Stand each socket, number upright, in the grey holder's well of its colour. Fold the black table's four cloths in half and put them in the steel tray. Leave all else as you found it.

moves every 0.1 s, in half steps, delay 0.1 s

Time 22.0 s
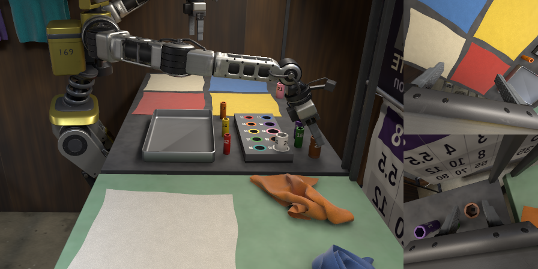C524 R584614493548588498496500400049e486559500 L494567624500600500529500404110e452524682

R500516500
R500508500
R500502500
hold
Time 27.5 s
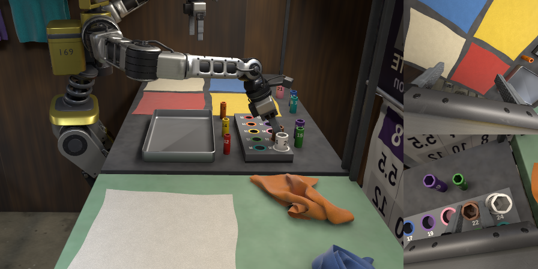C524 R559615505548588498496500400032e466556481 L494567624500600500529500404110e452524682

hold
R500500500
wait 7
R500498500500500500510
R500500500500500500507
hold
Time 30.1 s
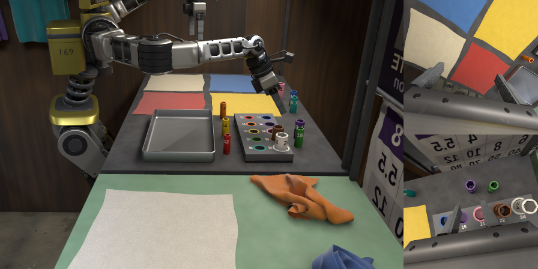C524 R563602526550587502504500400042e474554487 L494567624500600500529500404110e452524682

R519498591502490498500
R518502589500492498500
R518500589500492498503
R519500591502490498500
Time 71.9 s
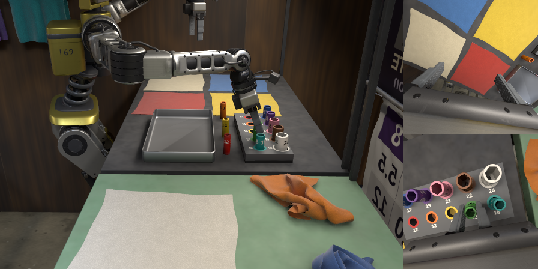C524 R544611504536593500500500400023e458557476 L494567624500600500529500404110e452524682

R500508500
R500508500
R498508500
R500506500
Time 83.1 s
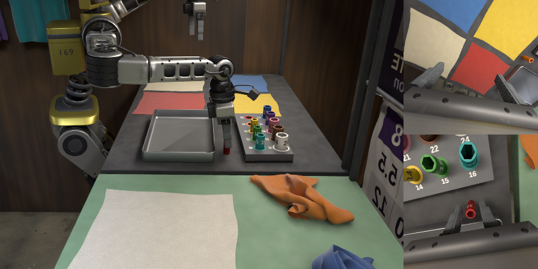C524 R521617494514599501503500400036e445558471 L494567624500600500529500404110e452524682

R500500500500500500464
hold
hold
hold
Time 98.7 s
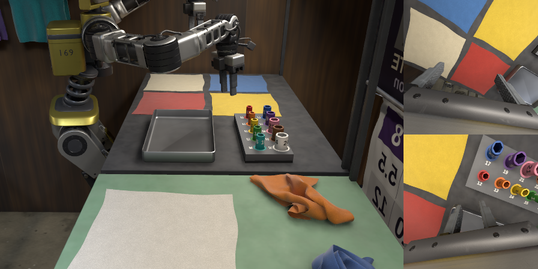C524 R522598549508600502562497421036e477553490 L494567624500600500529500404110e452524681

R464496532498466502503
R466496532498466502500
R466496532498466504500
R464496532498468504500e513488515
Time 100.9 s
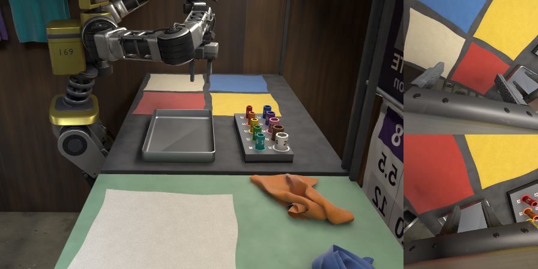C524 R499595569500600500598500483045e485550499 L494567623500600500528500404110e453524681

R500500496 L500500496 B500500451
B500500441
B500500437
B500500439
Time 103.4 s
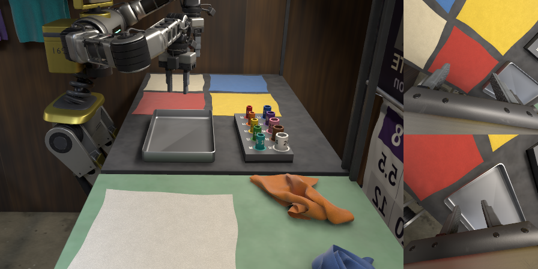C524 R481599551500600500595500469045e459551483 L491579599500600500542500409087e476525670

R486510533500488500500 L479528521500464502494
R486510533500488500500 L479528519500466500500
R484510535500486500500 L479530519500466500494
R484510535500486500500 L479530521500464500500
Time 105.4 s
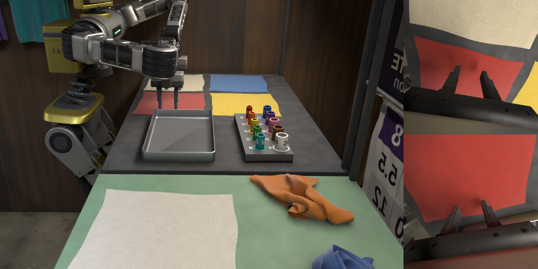C524 R471621572500600500600500497045e473561500 L472619617500600500600500497043e474535683

R500508500 L500516500e504506496
hold
hold
L500500500
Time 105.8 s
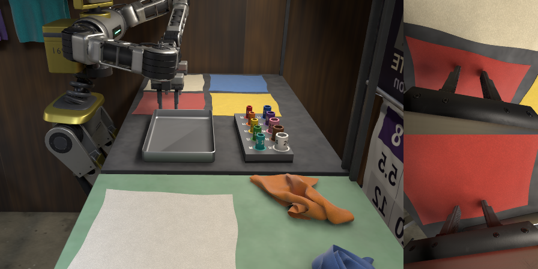C524 R471623572500600500600500497045e473562500 L472623617500600500600500497043e475536682

hold
hold
R500502500 L500502500
L500504500
R500504500 L500506500
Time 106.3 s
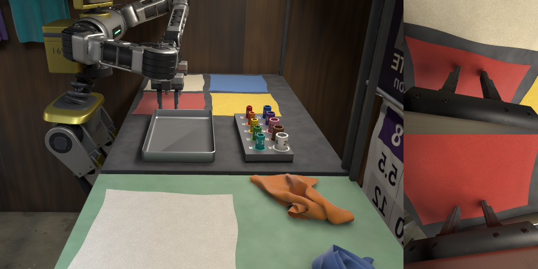C524 R471623572500600500600500497045e473562500 L472623617500600500600500497043e475537682

hold
R500502500 L500504500
R500502500 L500506500
hold
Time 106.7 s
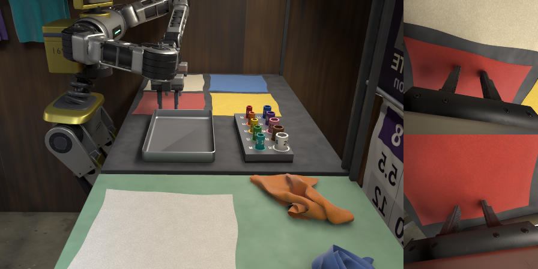C524 R471624572500600500600500497045e473562501 L472624617500600500600500497043e475537682

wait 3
R500502500 L500502500
R500504500 L500506500
L500506500
L500508500
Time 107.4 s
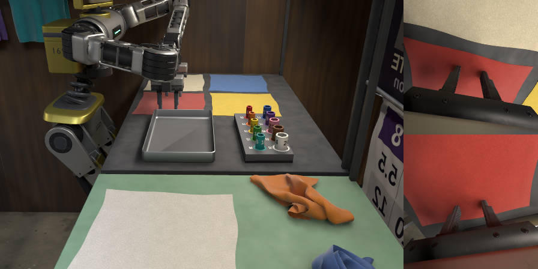C524 R471624572500600500600500497045e473563501 L472625617500600500600500497043e476538682

R500502500 L500506500
R500504500
hold
R502502500500500502497 L500504500
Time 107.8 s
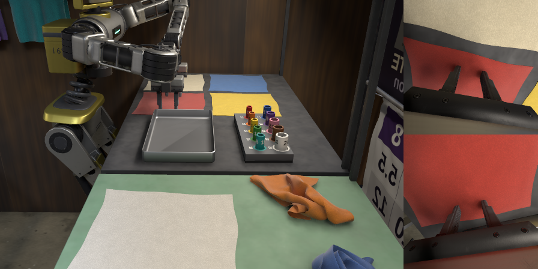C524 R471625572500600500600500497045e473563501 L472625617500600500600500497043e476538682

hold
R500504500500500500500
hold
L500506500
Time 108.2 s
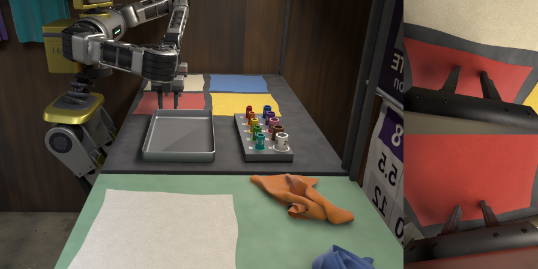C524 R471625572500600500600500497042e473563501 L472625617500600500600500497043e476538682

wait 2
R500506500 L500504500
R500506500500500500496 L500504500500500500495
R500504500
hold
L500506500
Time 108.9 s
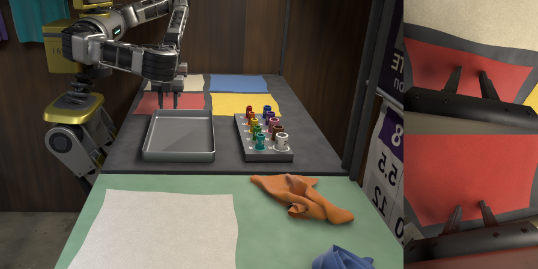C524 R471625572500600500600500497039e473563501 L472625617500600500600500497039e476538682

R500504500500500500494 L500506500500500500495
hold
L502504500
hold
R500506500500500500495 L502504500500500500494
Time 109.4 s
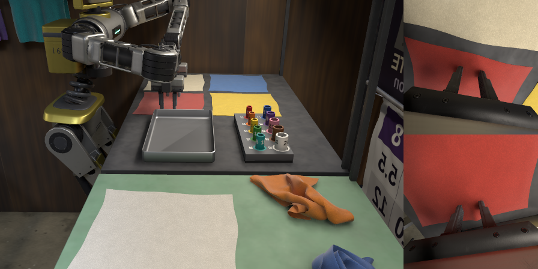C524 R471625572500600500600500497034e473563501 L472625617500600500600500497034e476538682

hold
R500504500 L500506500
hold
R502504500500500500494 L500504500500500500494
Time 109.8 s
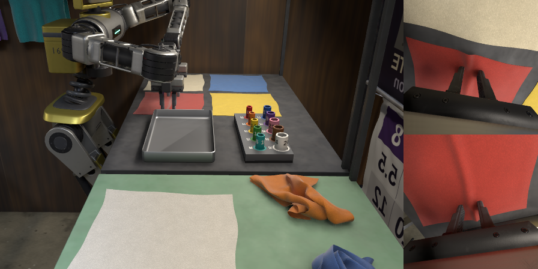C524 R471625572500600500600500497029e473563501 L472625617500600500600500497029e476538682

hold
hold
L502506500
R500506500500500500495 L502506500500500500495
hold
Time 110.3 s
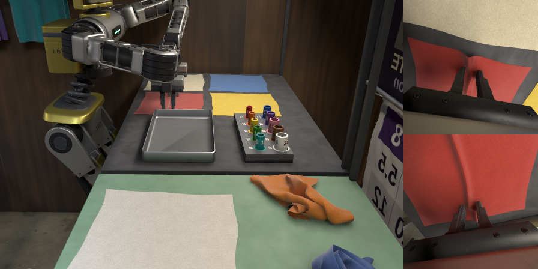C524 R471625572500600500600500497019e473563501 L472625617500600500600500497019e476538682

L500504500
R500504498
R500504498500500500494 L502506500500500500494
hold
hold
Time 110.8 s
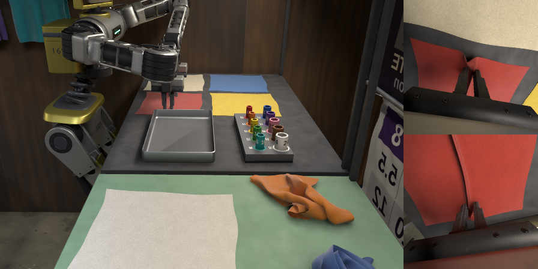C524 R471625572500600500600500497014e473563501 L472625617500600500600500497014e476538682

R500506500 L502504500
R500506500500500500495 L502504500500500500495
hold
L500506500
R502504498
R502504500500500500495 L500506500500500500495
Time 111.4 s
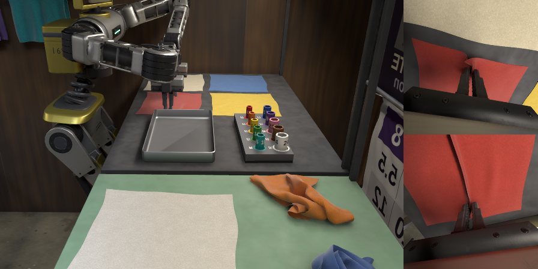C524 R471625572500600500600500497009e473563501 L472625617500600500600500497008e476538682

hold
R500506500
L500504500
hold
R500504500
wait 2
R500496500 L500496502
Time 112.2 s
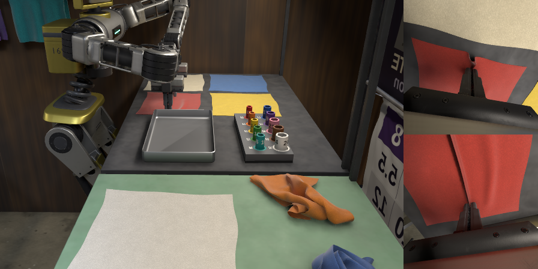C524 R471625572500600500600500497002e473563501 L472625617500600500600500497002e476538682

R500484500 L500486502
R500470498 L500470500
R500460498 L498458500
R500448500 L500448500
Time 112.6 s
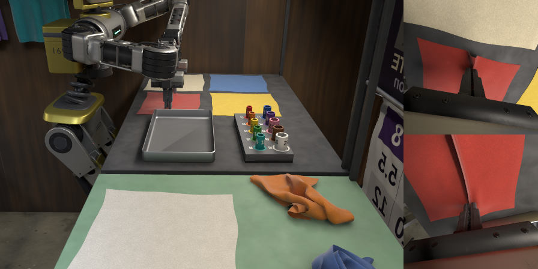C524 R471620572500600500600500497002e473561500 L472620617500600500600500497002e475536683

R500438500 L500440500
R500430500 L500430502
R500426500 L500426502e475462513
R504426498 L504426500e476464509
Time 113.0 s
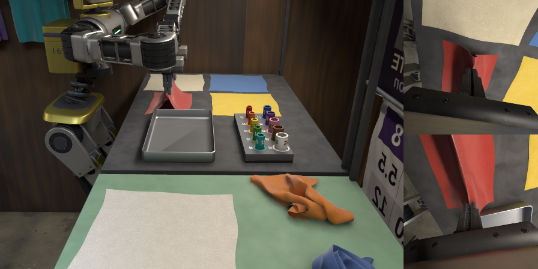C524 R471606572500600500600500497002e473554500 L472606617500600500600500497002e470530686

R508430496 L508430496e480470505
R518442491 L514440491500498500500e488476497
R529454485500496498500 L523452485500494500500e495480488
R547466476500490496500 L533466476502490498500
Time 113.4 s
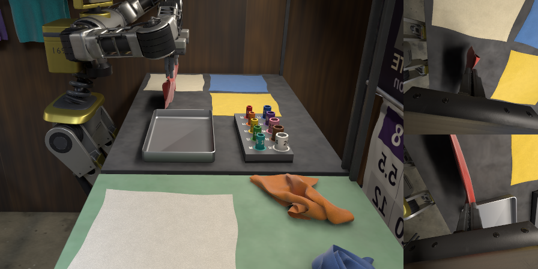C524 R474591571501600500600499498002e472546500 L475591616500600500600500498002e466523687

R563478469500486496500 L541478470502486496500
R572488464500486496500 L550488465502484494500
R576494464500486496500 L554494463502486494500
R580496462502486494500e489502485 L556494461500486494500
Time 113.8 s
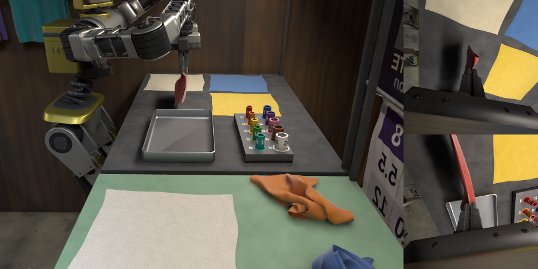C524 R488586564503600501600497508002e469546496 L484586609503600501600497509002e468520680

R580496462502484494500 L556494461500484494500
R578494462500484494500 L556496461502484494500
R578494464500484494500 L556496461502486496500
R578494464500486494500 L556496459500486496500
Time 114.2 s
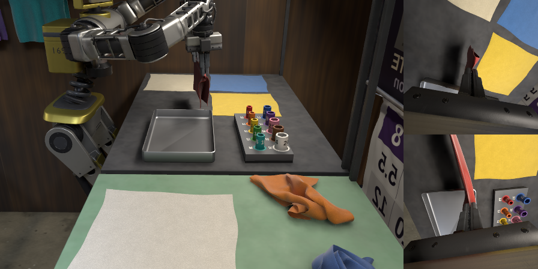C524 R506585556507600503598493519002e468547493 L497585600507600502598493520002e473519669

R576494464500486494500 L556496461500484494500
R574494466500486494500 L554494461502484494500
R571494468500486494500 L550496463502486494500
R563494471500488494500 L544498468500488496500
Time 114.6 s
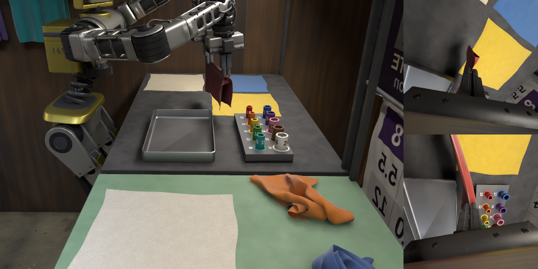C524 R523584549510599504595490530002e469548495 L509584591510599504595490531002e476521657

R553496477500490496500e507492514 L539496472500490496500
R543496482500492496500 L531498478502492496500e500502464
R533496484500492496500 L525500485502494498500e501500470
R523498489 L517498489500496498500
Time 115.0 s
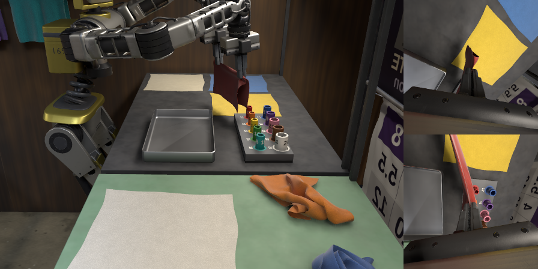C524 R534583544512599505592487537002e471547498 L517583585512599505592487538002e478522648

R514500493500498498500 L510500494
R506500498
L502500500
hold
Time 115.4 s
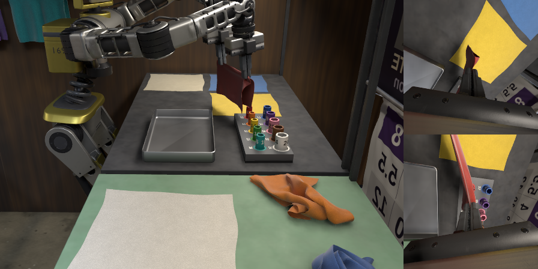C524 R536583543513599506591486539002e472547500 L519583584512599505591487539002e478523645

hold
hold
hold
hold
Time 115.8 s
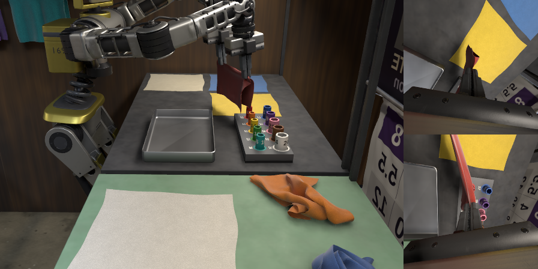C524 R536583543513599506591486538002e472547500 L519583584512599505591487539002e478523645

hold
hold
hold
hold
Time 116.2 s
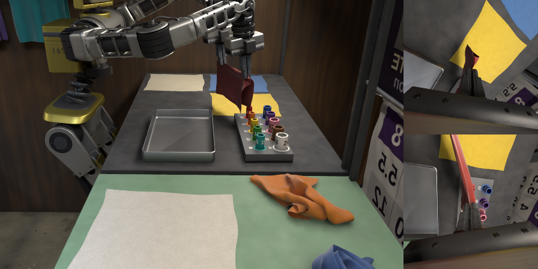C524 R536583543513599506591486538002e472547499 L519583584512599505591487539002e478523645

hold
hold
hold
hold
hold
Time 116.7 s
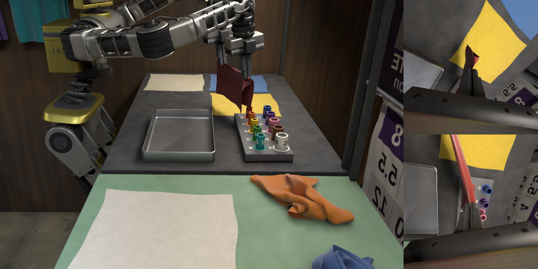C524 R536583543513599506591486538002e472547499 L519583584512599505591487539002e478523645

hold
hold
hold
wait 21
R502492500 L498492500
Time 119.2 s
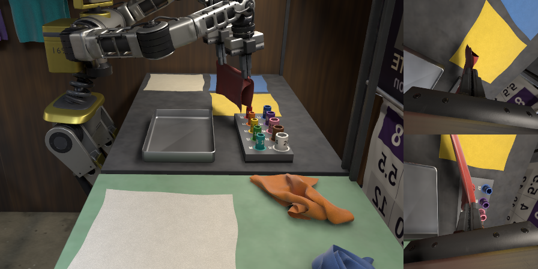C524 R536583543513599506591486538002e472547499 L519583584512599505591487539002e478523645

R502482500 L498484500
R500476500 L498476500
R500476500 L498474500
R500480498 L500480500
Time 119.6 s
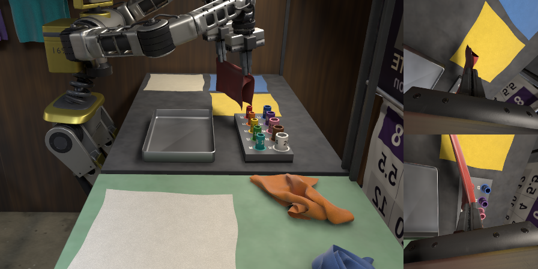C524 R536580543513599506591486538002e472545500 L519580584512599505591487539002e477522645

R500486500 L502488500
R502494500 L500494500
hold
hold
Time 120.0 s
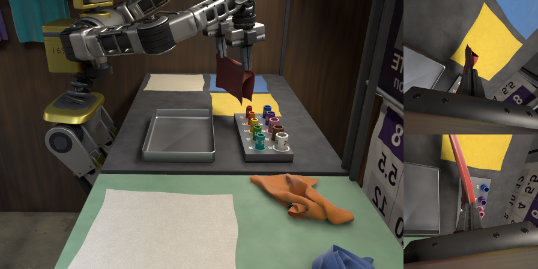C524 R536576543513599506591486538002e472544501 L519577584512599505591487539002e477521644

hold
hold
hold
B500500498
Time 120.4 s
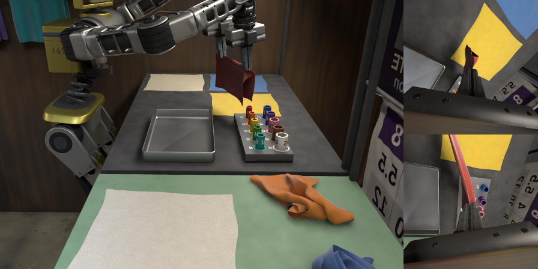C524 R536576543513599506591486538002e472544501 L519577584512599505591487539002e477520644

B498500488
B496500472
R498500496 B494500456
R498500494 B493500444
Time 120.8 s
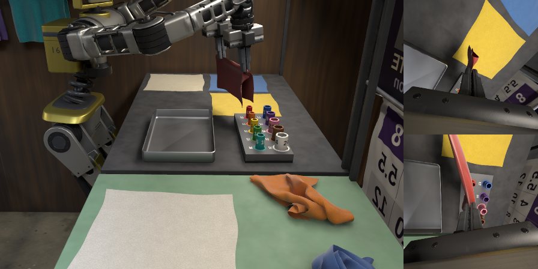C524 R534577537513599505593486535002e468544498 L517577579512599504593487535002e478521641

L500500498 B491501436
B491501433
L498500500 B491501435
B492500441
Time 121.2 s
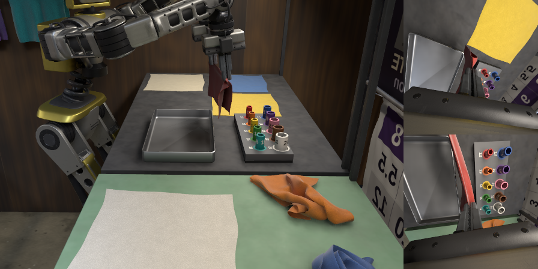C524 R517577513514599503598486517002e445544487 L509577557513599502598487517002e482521625

B494500452
B496500466
R502500502 L502500504 B497500482
hold
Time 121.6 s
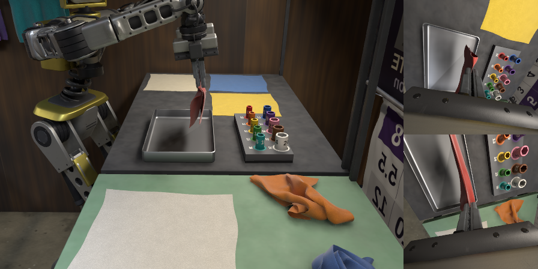C524 R500577496514599501599486502002e425544481 L499577541514599500599486502002e483521612

R502500502
L502500502
hold
hold
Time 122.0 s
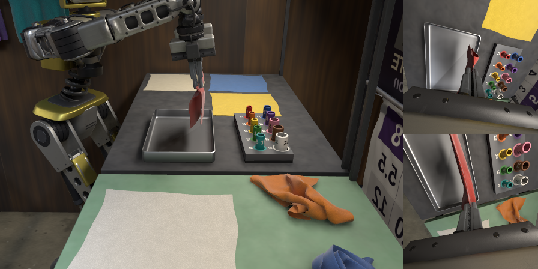C524 R499577495514599500599486501002e424544481 L499577540513599500599487501002e483521612

R500500500
L500500500
hold
hold
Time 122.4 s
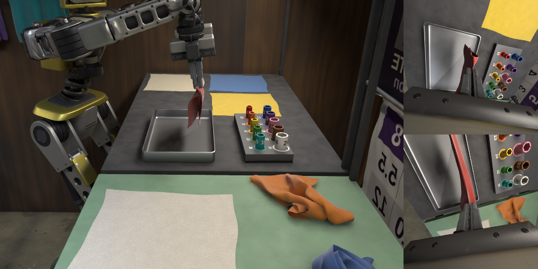C524 R499577495514599500599486501002e424544481 L499577540513599500599487501002e483521612

hold
hold
hold
hold
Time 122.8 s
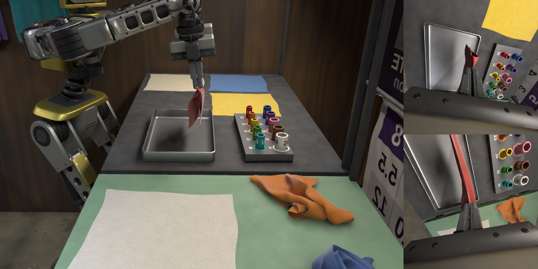C524 R499577495514599500599486501002e424544481 L499577540513599500599487501002e483521612

hold
hold
hold
hold
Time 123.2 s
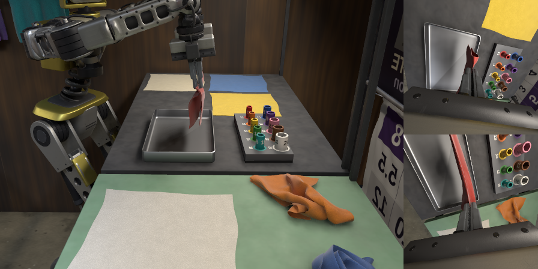C524 R499577495514599500599486501002e424544481 L499577540513599500599487501002e483521612

hold
hold
hold
hold
